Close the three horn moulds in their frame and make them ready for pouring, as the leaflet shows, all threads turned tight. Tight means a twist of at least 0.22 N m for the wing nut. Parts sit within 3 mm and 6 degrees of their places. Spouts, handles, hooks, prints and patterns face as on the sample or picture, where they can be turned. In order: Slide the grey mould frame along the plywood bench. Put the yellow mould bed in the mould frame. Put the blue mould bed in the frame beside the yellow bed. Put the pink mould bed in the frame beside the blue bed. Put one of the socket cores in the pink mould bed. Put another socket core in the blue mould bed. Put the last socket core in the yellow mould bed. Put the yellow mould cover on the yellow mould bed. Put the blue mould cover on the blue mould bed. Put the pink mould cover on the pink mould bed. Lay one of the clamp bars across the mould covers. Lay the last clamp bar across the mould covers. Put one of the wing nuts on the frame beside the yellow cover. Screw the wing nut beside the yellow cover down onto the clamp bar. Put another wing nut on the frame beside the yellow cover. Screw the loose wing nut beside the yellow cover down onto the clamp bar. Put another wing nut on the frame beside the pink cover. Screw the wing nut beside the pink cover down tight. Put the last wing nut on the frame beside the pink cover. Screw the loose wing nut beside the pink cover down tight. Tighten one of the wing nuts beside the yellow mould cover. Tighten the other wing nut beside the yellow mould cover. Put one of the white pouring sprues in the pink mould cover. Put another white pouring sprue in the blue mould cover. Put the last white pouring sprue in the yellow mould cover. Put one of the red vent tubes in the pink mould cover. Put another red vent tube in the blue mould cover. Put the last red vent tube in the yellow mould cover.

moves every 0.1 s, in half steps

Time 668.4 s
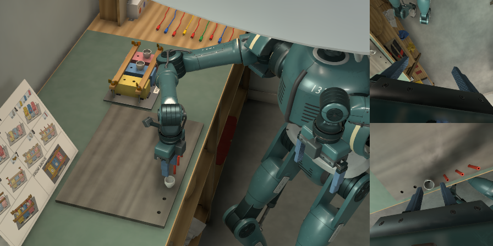C541 R501813554500600501542499591043e500768630 L588748491500600500557500418110e663699483

R504536480
R499520496
R500510500
hold
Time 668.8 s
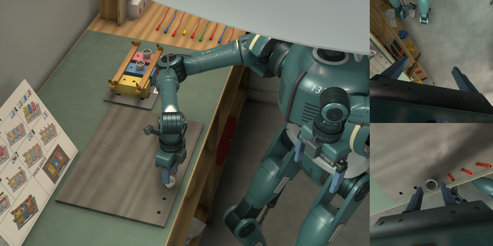C541 R502817553500600501542499591043e501771627 L588748492500600500557500418110e663699483

hold
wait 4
R499508502
R497516501497500501500
R498526499
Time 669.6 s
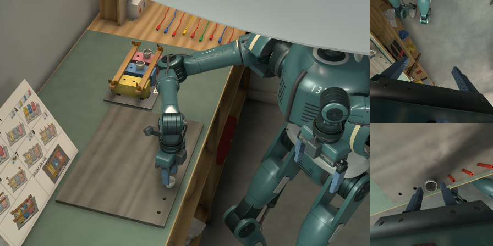C541 R502818553500600500542500591043e501771628 L588748492500600500557500418110e663699483

R500530500
R500524500
R500514500
hold
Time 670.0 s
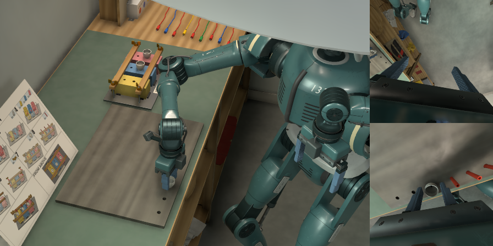C541 R502823553500600499542501591043e502774629 L588748492500600500557500418110e663699483

hold
R500500500500500500483
hold
hold
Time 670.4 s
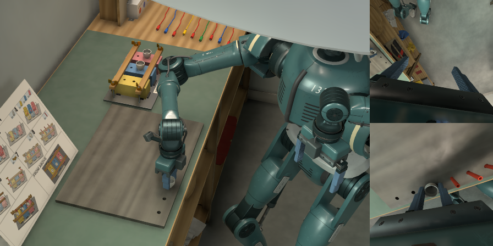C541 R502824553500600499542501591031e502774629 L588748492500600500557500418110e663699483

hold
hold
hold
R500500500500500500495
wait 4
R500494500
R500488500
R500478500
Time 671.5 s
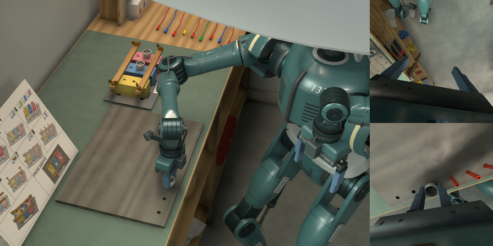C541 R502822553500600499542501591030e502773629 L588748492500600500557500418110e663699483

R499464502
R497436508
R494414519
R485420550
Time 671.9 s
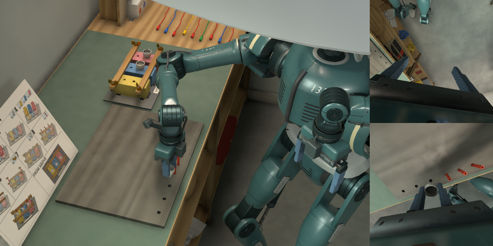C541 R501809555499600499542501591030e500768630 L588748491500600500557500418110e663699483

R474438582e492452575
R467464603501502498500e500454601
R464486612501504498500e514474610
R465496615e526488612
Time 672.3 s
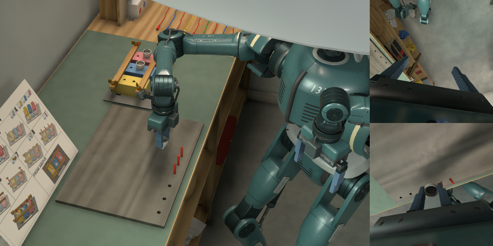C541 R494800576500600499543501590030e501760651 L588748492500600500557500418110e663699483

R465498615503502499500e533486608
R464498614
R464498614500504500500
R465498617
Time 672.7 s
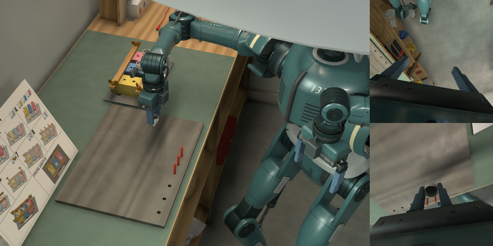C541 R487800602500600499545500589030e510756673 L588748491500600500557500418110e663699483

R465498617502502501500
R463498616502502501500
R463496616502504501500
R463496616
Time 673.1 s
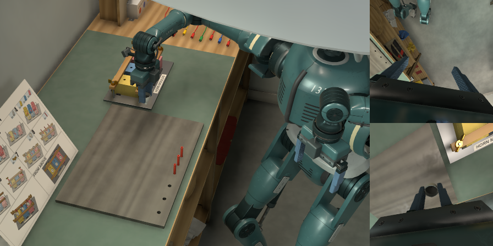C541 R479799628500600500547500588030e522751689 L588748491500600500557500418110e663699483

R464498614500502500500
R465498615500502500500
R465498615502502501500
R464506612502502501500
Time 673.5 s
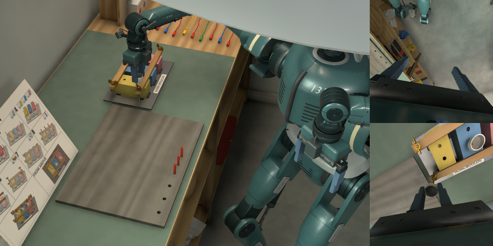C541 R471799653500600500548500588030e532747697 L588748492500600500557500418110e663699483

R467518603502502501500
R480532565
R493542527
R499534504
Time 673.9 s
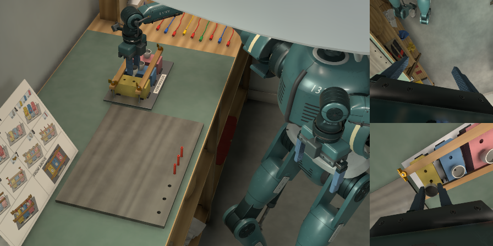C541 R466805668500600500549500587030e535745699 L588748492500600500557500418110e663699483

R501520498
R501508498
hold
hold
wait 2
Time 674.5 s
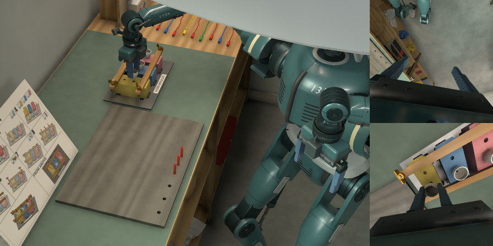C541 R467808668500600500549500587030e535745699 L588748492500600500557500418110e663699483

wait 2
R501504498
R501508498
R500508500
R500508500
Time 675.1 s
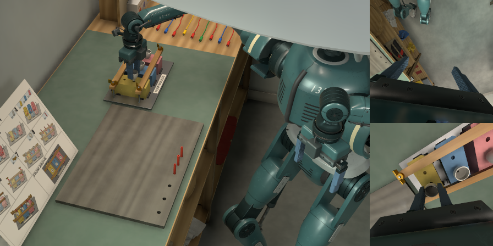C541 R467809668500600500549500587030e535745699 L588748492500600500557500418110e663699483

hold
R500504500
hold
R500502500
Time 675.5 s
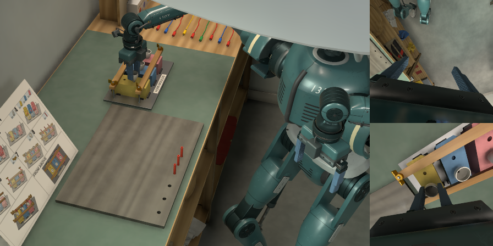C541 R467810668500600500549500587030e535745699 L588748492500600500557500418110e663699483

hold
R500502500
R500504500
R500506500
R500504500
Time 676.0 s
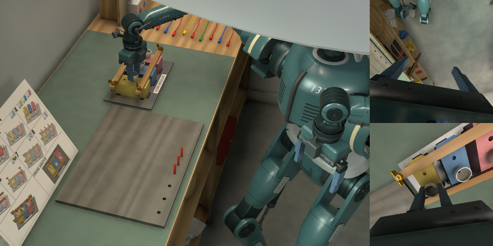C541 R467811668500600500549499587030e535746698 L588748492500600500557500418110e663699483

R500502500
hold
hold
R500506500
R500510500
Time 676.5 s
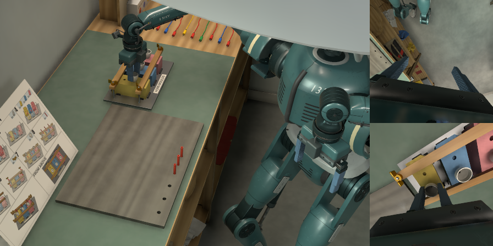C541 R467812668500600500549500587030e535746698 L588748492500600500557500418110e663699483

R500508500
hold
hold
R500502500500500500510
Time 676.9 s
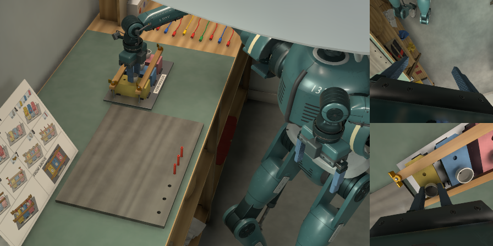C541 R467812668500600500549500587031e534746698 L588748491500600500557500418110e663699483

hold
hold
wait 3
R500494500
R500488500
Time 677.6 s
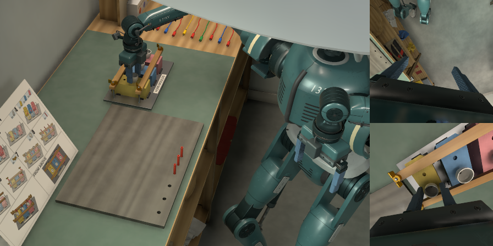C541 R467812668500600500549500587040e535746698 L588748492500600500557500418110e663699483

R500476500
R502468494500500500479
R515466463
R527470425
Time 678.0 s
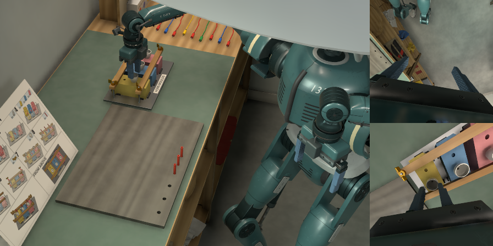C541 R468806665500600500549500587028e535745699 L588748492500600500557500418110e663699483

R536482400500498500500
R541498391
R544506388498498499500
R544506388498496499500
